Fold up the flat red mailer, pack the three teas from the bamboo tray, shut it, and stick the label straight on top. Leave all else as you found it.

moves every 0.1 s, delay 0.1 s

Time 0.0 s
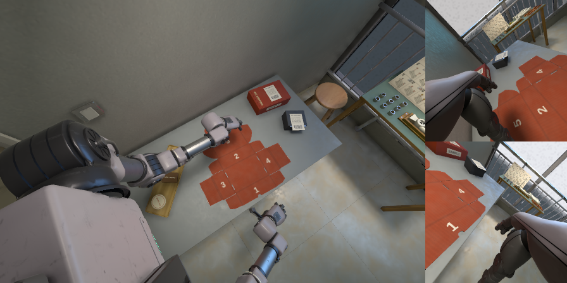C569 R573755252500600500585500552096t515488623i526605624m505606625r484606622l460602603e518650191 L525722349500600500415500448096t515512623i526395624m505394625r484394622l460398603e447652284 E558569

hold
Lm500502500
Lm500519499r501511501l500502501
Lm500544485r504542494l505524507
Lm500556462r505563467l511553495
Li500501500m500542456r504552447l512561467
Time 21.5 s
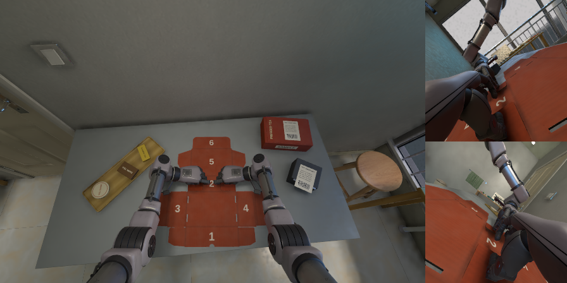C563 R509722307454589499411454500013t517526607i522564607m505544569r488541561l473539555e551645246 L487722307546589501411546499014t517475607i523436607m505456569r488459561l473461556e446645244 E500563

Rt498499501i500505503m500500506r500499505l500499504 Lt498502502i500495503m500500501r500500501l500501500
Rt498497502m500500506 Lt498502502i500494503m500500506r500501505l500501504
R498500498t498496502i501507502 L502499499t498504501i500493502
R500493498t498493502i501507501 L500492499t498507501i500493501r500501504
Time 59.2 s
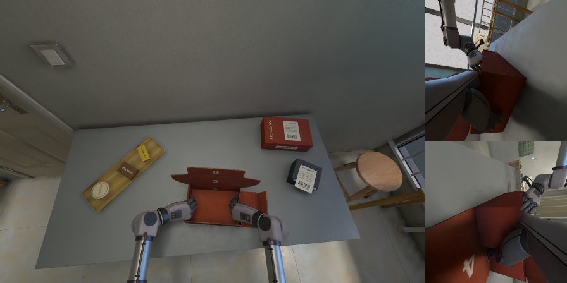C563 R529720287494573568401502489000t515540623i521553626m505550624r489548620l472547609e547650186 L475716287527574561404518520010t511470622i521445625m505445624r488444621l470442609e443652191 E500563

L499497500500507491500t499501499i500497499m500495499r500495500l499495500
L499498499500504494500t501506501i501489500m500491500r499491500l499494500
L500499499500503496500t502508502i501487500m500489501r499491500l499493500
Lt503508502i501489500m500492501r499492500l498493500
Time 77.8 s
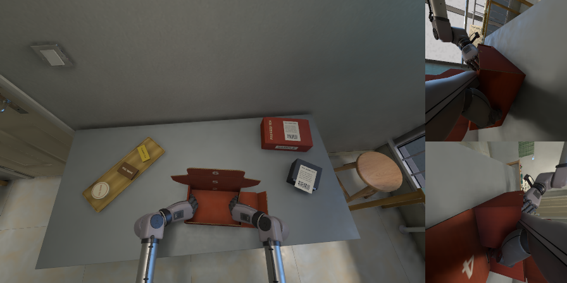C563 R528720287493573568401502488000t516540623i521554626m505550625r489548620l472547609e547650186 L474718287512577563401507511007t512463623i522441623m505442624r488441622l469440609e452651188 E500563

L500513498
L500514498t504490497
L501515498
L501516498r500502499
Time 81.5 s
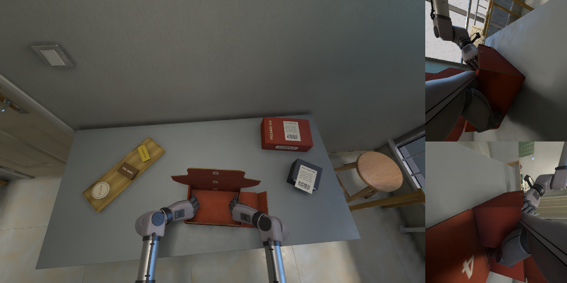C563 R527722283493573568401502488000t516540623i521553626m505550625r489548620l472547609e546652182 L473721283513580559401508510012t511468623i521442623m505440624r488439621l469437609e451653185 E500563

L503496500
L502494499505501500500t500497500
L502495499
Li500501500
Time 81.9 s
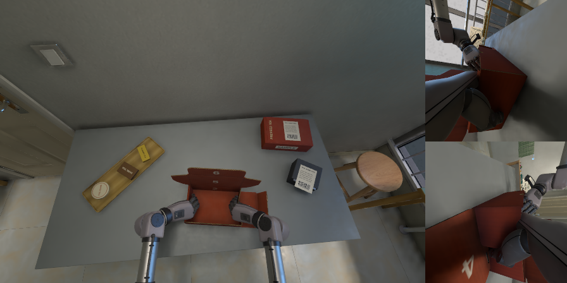C563 R528720287493573568401501488000t516540623i521554626m505550625r489547620l472547609e547650186 L475717287514577562401508513013t513469624i522441623m505440624r488439621l469437609e452651188 E500563

L500504499t498495499i500502500
L500509499
L500511499t497495498
L501510499t498495498i500502499
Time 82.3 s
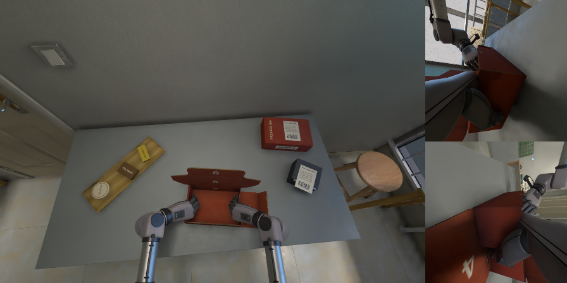C563 R528720287493573568401502488000t516540623i521553626m505550625r489548620l472547609e547650186 L475718287514577563401508512012t512468624i521443623m505440624r488439621l469437609e452651189 E500563

L501510498501500500500t498495498
Lt499494498
Lt499494498
hold
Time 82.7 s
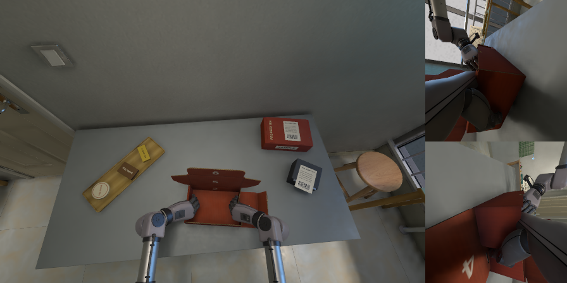C563 R527722283493573568401502488000t516540623i521553626m505550625r489548620l472547609e546652182 L473721283513578561401508511011t511468623i521443623m505440624r488439621l469437609e451653185 E500563

Lt504500501i501493502m500499501r500501500l500501500
Lt504502501m500503501r500504500l501504500
L500508499t504503502
Li500497501m500504500r500504500l501504500
L499508498m500505500r500504500l501504500
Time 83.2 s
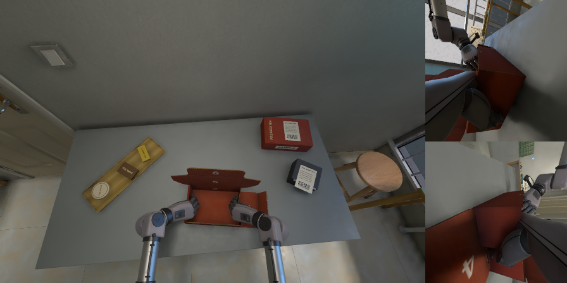C563 R527722283493573568401502488000t516540623i521554626m505550625r489548620l472547609e546652182 L473721283513578561401508511016t514471624i522436625m505442625r488442621l469441609e451653185 E500563

L498508498m500505500r500504500l501504500
Lm500502500r500504500l501504500
L498508499t501487496i500506498m500502498r500501500l500500501
L497507499t502476492i499512497m500505497r500502499l500499500
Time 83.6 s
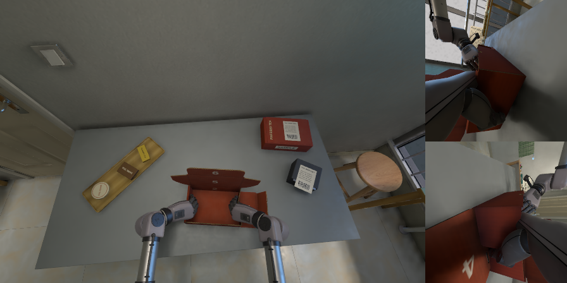C563 R527722283493573568401502488000t516540623i521554626m505550625r489548620l472547609e546652182 L473721283513578561401508511016t515471625i522435625m505444626r489445622l470445609e451653185 E500563

Lt504468487i499515495m500507496
Lm500508496r500503498
L499506498t504470487i499509496m500509496r500505498l500501500
L499505498r500504498
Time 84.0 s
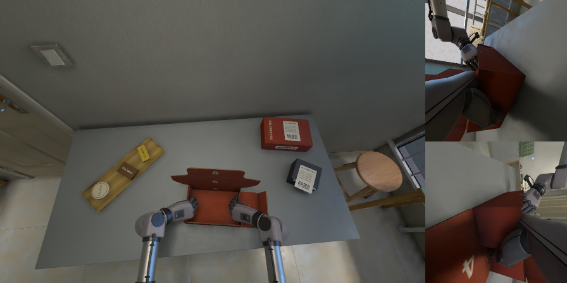C563 R527722283493573568401502488000t516540623i521553626m505550625r489548620l472547609e546652182 L473721283512578561401507510007t515466624i521443623m505444625r488444622l470443609e451653185 E500563

hold
Li500506498
Ll500503499
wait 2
R499507496501501503500t501515494i499490496m500496498 L499507498l500502500
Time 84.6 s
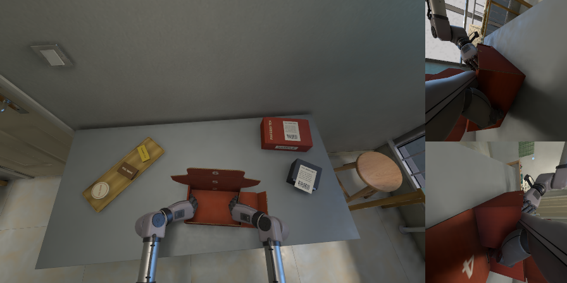C563 R528720287493573568401502488000t516540623i521553626m505550625r489548620l472547609e547650186 L474719287512578561401507510004t515465624i521446623m505446625r489445621l470445609e453651189 E500563

R498504496500504505500t500499500i500499500m500499500r500499500 L499510498
R499500497498506506500i500501500m500501500r500501500l500501500
R500495499496506505500 L499510498
R502488500492505504500t500501500i500502500m500501500r500501500l500502500 Ll500501499
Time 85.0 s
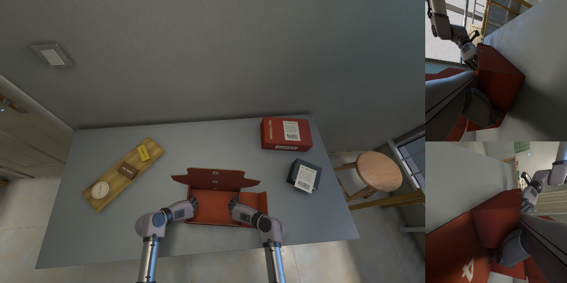C563 R528720286494575566400496496000t515537624i521554627m505551625r489549621l472548609e547650185 L474719287511578561401507510004t514465623i521446623m505446625r489445621l470444610e453651189 E500563

R504483499488503504500t500500499i500502500m500501500r500501500l500502500 Li499507497
R507479498485500504500t500497500i500505500m500505500r500503499l499504500 Lm500508496l500501499
R509477497483499505500t501493499i501509499m500510500r499510500l498510500 Lt504473488
R510475495480499505500t501489499i501511499m500511500r499515500l497517500
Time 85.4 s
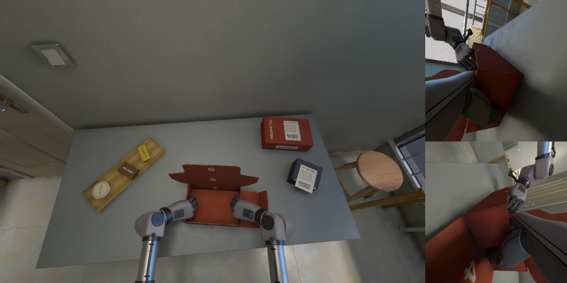C563 R530713285491585551400490499008t515533624i521557626m505554625r489552621l471553610e549651188 L474719288513578561401508512004t514463623i521444623m505445625r489445621l470445609e451651190 E500563

R510475493478499505500t500486499i501511499m500512500r499514501l496517499
R510475492476499505500t500488501i501511500m500513501r499513501l497514500
R510476491475499505500t499490501i501511500m500513500r499513501l498511500
R508480492478499505500t500491501i501511500m500513500r499513500l498509500
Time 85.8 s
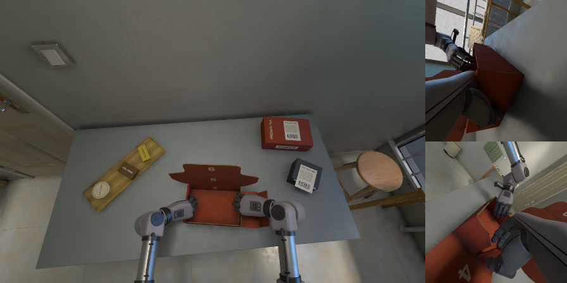C563 R533702281484596522401483503037t515519624i523571625m505570625r487569622l467572609e557653195 L474719288513578561401508512004t514464623i521445623m505445625r489445621l470445609e452651190 E500563

R506484493482499504500t500490500i501511500m500512500r499512500l498510500
R504492496490499502500t500489500i501511500m500511500r499512500l498511500
Rt500488500i501511500m500511500r499512500
Rt500488500i501511500m500511500r499512500l499507499
